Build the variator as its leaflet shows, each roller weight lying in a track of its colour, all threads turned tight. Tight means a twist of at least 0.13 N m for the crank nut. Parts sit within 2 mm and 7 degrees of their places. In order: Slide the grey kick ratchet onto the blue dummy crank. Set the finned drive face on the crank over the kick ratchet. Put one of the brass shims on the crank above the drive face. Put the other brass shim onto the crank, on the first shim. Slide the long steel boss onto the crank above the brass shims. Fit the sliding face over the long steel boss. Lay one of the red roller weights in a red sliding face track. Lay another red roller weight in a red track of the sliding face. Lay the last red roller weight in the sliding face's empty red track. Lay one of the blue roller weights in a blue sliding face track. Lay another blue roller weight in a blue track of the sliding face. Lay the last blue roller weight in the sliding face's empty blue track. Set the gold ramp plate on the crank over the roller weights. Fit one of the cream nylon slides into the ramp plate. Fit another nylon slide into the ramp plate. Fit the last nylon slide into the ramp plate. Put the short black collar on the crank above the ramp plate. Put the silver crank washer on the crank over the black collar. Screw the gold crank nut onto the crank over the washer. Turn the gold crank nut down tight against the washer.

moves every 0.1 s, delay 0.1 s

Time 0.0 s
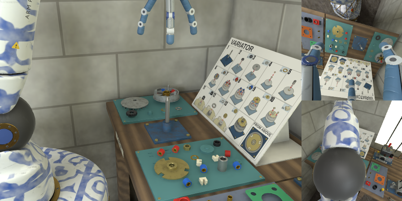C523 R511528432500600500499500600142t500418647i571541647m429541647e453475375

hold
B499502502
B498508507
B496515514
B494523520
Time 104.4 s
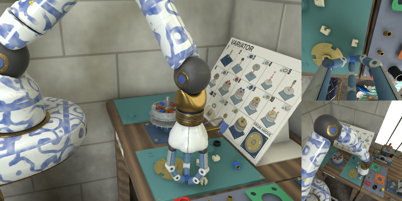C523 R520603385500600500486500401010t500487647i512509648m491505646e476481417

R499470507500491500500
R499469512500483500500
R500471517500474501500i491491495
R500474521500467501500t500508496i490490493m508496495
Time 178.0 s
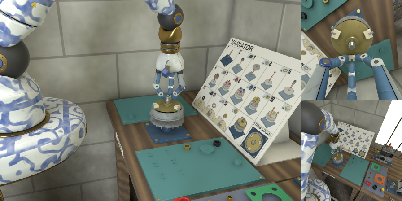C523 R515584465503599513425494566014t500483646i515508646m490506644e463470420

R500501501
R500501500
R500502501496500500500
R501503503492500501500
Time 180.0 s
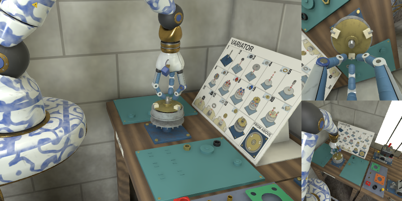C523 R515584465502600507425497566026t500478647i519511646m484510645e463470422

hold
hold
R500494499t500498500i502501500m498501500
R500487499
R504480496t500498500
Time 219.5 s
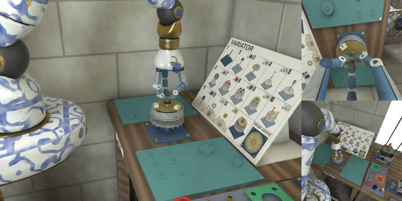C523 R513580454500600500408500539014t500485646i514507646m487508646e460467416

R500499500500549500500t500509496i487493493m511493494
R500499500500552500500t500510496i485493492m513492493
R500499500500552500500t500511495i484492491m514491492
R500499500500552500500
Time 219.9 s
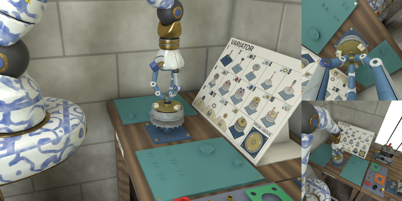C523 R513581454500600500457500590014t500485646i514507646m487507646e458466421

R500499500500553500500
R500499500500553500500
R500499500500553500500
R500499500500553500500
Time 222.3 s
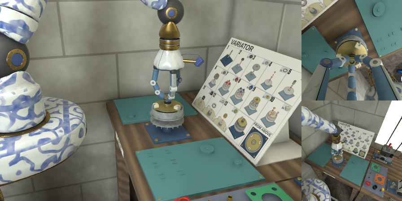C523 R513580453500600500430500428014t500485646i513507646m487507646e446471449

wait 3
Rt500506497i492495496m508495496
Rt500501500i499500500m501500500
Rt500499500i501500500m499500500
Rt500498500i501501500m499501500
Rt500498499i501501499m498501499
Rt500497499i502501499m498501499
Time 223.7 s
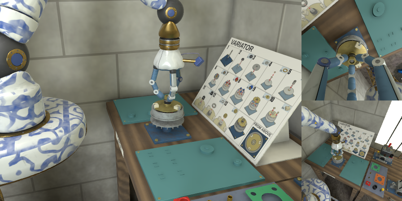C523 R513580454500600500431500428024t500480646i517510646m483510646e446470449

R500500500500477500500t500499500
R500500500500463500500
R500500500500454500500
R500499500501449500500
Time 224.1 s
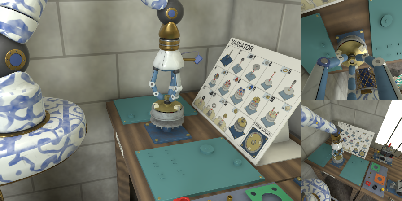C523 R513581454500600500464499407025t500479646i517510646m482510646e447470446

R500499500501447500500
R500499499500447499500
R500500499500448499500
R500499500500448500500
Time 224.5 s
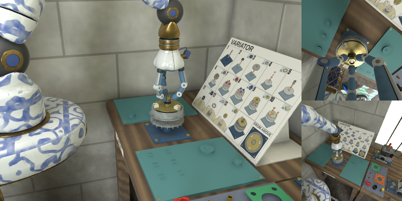C523 R513581454500600499540499408025t500479646i517510646m482511646e449468441

R500499500500448500500
R500500500500448500500
R500500500500447500500
R500500500500447501500
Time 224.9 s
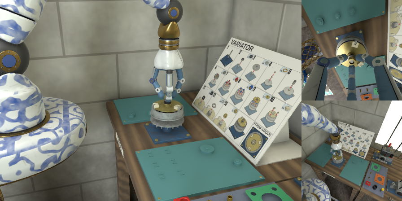C523 R513581454500600499593499462025t500479646i517510646m482511646e451467435

R500499500500448501500
R500499499500448500500
R500500499501447500500
R500500500500447500500
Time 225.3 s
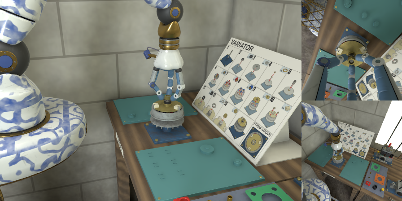C523 R513580454500600499596500529025t500479646i517510646m482511646e454466431

R500500500500448500500
R500500500500448500500
R500500499500448500500
R500500500500448500500
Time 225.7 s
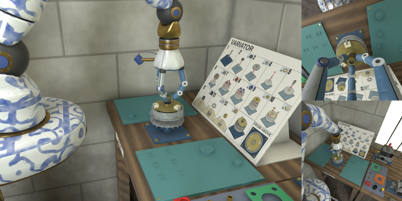C523 R513581454500600500539500592025t500479646i517510646m482511646e456466426

R500500500500447500500
R500499500500447500500
R500499500500447500500
R500500500500447500500e504501492
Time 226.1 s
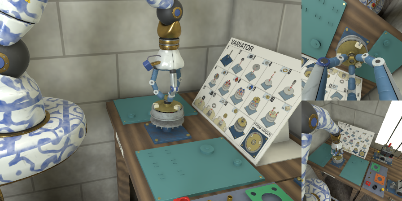C523 R513581454500600500472500596025t500479646i517510646m482511646e458466421

R500500500500448500500
R500500500500451500500
R500500499500457500500
R500500499500469500500
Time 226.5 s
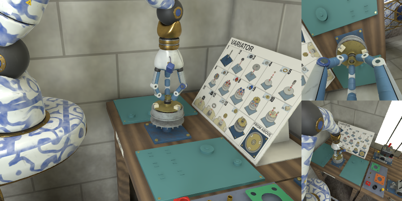C523 R513581454500600500410500543025t500479646i517510646m482511646e460467417

R500499500500485500500
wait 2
R500500500
Rt500505500i496498500m503498500
hold
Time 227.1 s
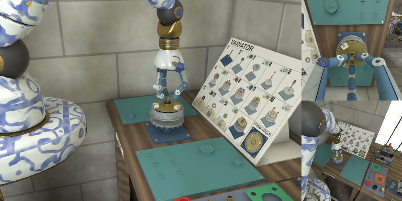C523 R513580454500600500403500524025t500479646i517510646m482511646e461467416

Rt500505500
Rt500505500i496498500m503498500
Rt500499500i501500500m503498500
Rt500499500i501500500m501499501
Rt500506497i493496496m505497497
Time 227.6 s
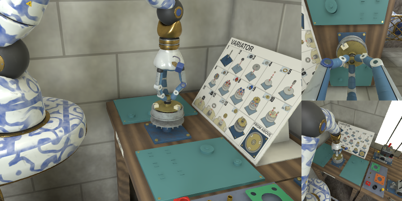C523 R513580454500600500403500524017t500485647i514509647m485509646e461467416

Rt500511496i488493494m510494494
R500500500500508500500t500509496i489494495m509495495
R499500500500523500500t500509496i489493494m510494494
R499500500500537500500
R500500500500547500500t500510495i488493493m510493494
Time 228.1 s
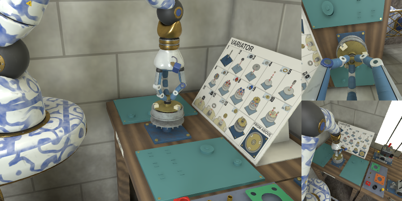C523 R513581454500600500405500533015t500486646i514508646m487508646e460467416

R500500500500551500500t500511495i486493493m512493494
R500499500500553500500t500512494i484492491m513492492
R500499500500553500500t500513494m514491492
R500500501500553500500
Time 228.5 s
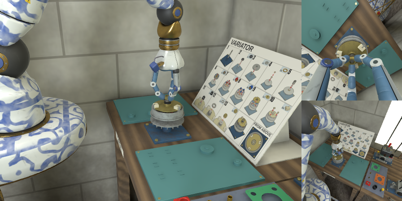C523 R513581453500600500457500590014t500486646i513508646m487508646e458466421

R500500501500552500500
R500499501500552500500
R500500501500553500500
R500500501500553500500
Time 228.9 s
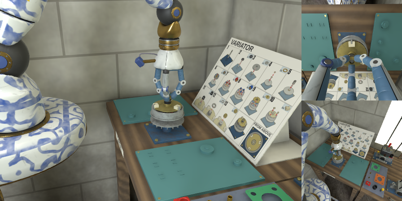C523 R513581453500600499523501597014t500486646i513508646m487507646e456466425

R500500501500552500500
R500500501500552500500
R500500500500553500500
R500500500500553500500
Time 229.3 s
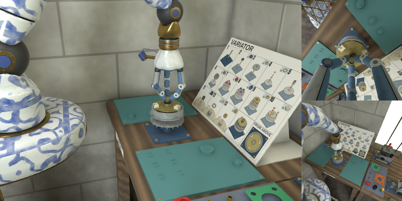C523 R512581453500600499590500545014t500486647i513508646m487507646e454466430

R500500500500553500500
R501500500500553500500
R500500500500552500500e494502514
R500500500500552500500
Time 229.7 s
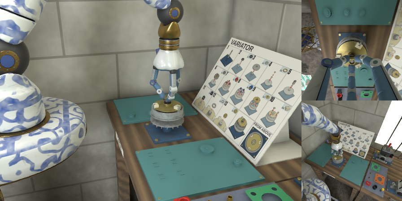C523 R512581454499600500595500468014t500486646i513508646m487507646e452467434

R500500500500552500500
R500500500499553500500
R500500500499553500500
R500500500500553500500
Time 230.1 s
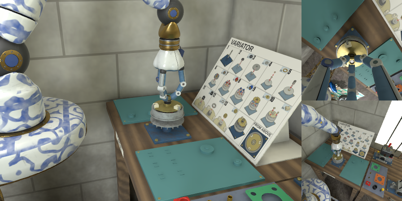C523 R513581454500600500554500416014t500486646i513508646m487508646e450468440

R500500500500552500500
R500500500499552500500
R499500500499549500500
R499500500500544500500
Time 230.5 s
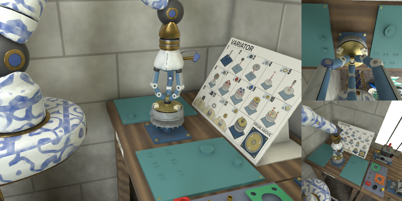C523 R513581454500600500470500405014t500486646i513508646m487508646e448469445

R499500500500531500500
R499500500500515500500
Rt500513493m514492492
hold
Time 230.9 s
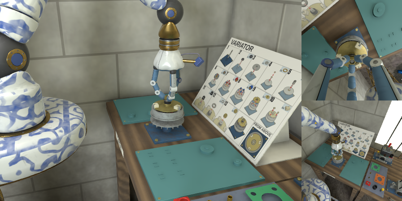C523 R513581454500600500430500428014t500486646i513508646m487508646e446470449

hold
Rt500507497i492495496m507496496
Rt500500501i499500500m500499500
Rt500499500i501500500m499500500
Rt500499500i501501500m499501500
Rt500498499i501501500m498501500
R500500500t500498500i502501500m498502500
Rt500497499i503502499m498501500
hold
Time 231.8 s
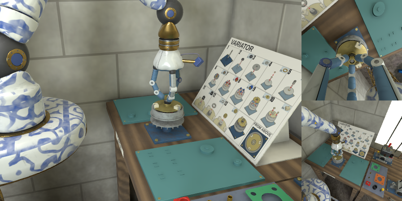C523 R513581454500600500430500428020t500483647i516509647m485509646e446470449

Rt500497500i501501500m499501500
Rm498501500
hold
R500501500
R500501500500491500500
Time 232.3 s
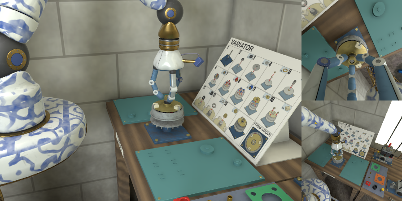C523 R513581454500600500430500428026t500479647i518511646m482511646e446470449

R500500500500476500500
R500499499500463500500
R500499499500454500500
R500500500500449500500
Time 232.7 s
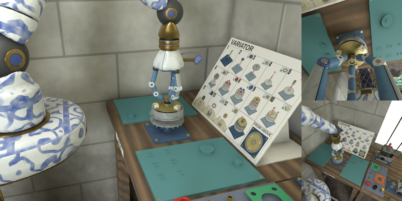C523 R513581453500600500464500407026t500479647i518511646m482511646e447470446

R500500500500448500500
R500499500501448500500
R500499500501448500500
R500499500500447500500
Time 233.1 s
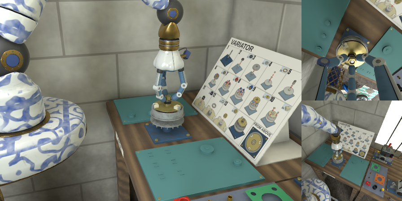C523 R512581454500600500530500405026t500479647i518511646m482511646e450468441

R500500500500447500500
R501500500500447500500
R501500499500447500500
R500499499501448500500
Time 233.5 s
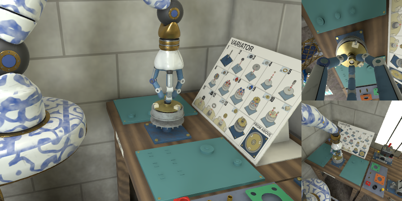C523 R513581454500600499593500463026t500479647i518511646m482511646e452467435

R499499500501448500500
R500500500500448500500
R500500500500448500500
R500500500500447500500
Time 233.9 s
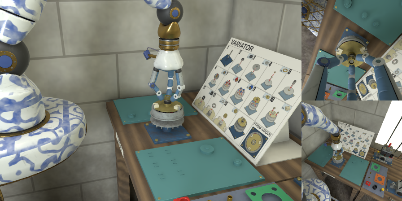C523 R513581454500600500592500538026t500479647i518511646m482511646e454466430

R500500500500447500500
R500500500500448500500
R500500500500448500500
R500499499500447500500
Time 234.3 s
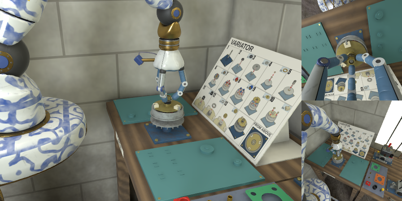C523 R513581454500600500548500588026t500479647i518511646m482511646e456466426

R500499499500448500500
R500500500500448500500
R500500500500447500500
R500500500500447500500e504501492
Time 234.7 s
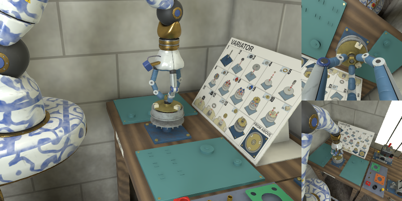C523 R513581454500600500463500593026t500479647i518511646m482511646e458466421

R500500500500448500500
R500500500500451500500
R500499499500456500500
R500499500500469500500
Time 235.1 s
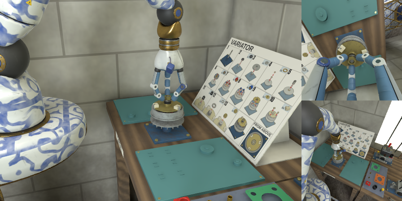C523 R513581454500600500414500550026t500479647i518511646m482511646e460467417

R500500500500486500500
hold
hold
hold
Rt500505500i497498500m503498500
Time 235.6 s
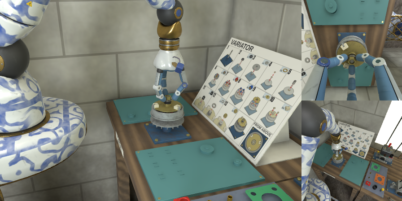C523 R513581453500600500403500524026t500479647i518511646m482511646e461467415

hold
Rt500505500i496498500m503498500
Rt500505500i496498500m504498500
Rt500505500i496498500m504498500
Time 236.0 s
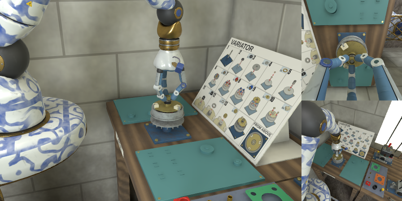C523 R513581453500600500403500524019t500484647i515509646m484509646e461467415

Rt500501499i500499500m500499500
Rt500505497i494496497m506496497
Rt500510494i488493493m512493493
Rt500514493i484491490m516491490
hold
R499499500500508500500
R499499500500523500500m514492492
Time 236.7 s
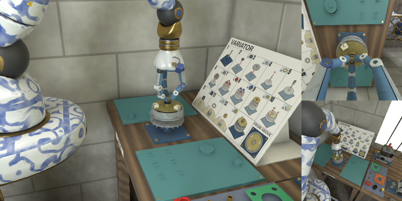C523 R513581453500600500403500524014t500486646i513508646m487508646e461467415

R500499500500537500500
R500499500500547500500
R499499501500551500500
R499499501500552500500
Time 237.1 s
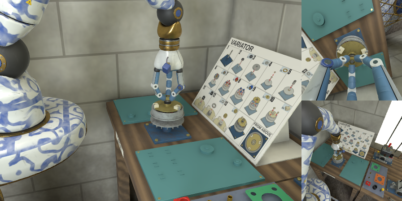C523 R513581453500600500420500560014t500486646i513507646m487508646e460467418

R500499501500552500500
R500499501500552500500
R500499501500553500500
R500499501500553500500
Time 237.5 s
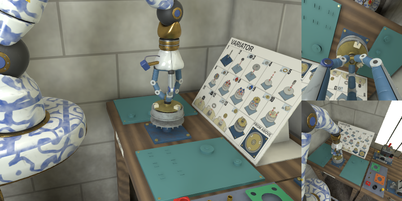C523 R513581453500600499494501600014t500486646i513507646m487508646e457466423

R500499501500552500500
R500499501500552500500
R500499501500553500500
R500499501500553500500
